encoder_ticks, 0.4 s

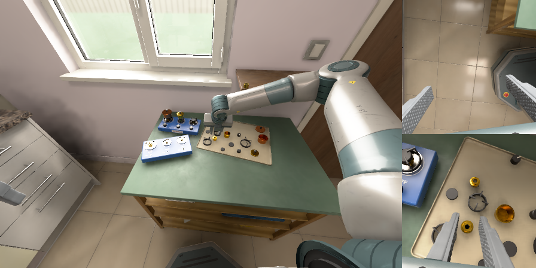R joints 101 34 -115 111 -115 70 97, 667 -186 845, 42 -10 -90, -23 -97 0, 35. L joints 0 88 31 133 111 -113 47, 331 467 1025, 0 0 -100, 0 -100 0, 128. Torso joints 624. Base. Head -10 43. Camera 136 -12 1354, 72 -12 -69, -17 -99 0
3201,2438,736,3309,736,2842,3153,35,2045,3052,2400,3565,3309,761,2585,128,624,0,0,2048,1939,2541

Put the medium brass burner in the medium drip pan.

3190,2381,758,3240,821,2937,3340,35,2045,3051,2400,3566,3308,761,2585,128,625,0,0,2048,1939,2541
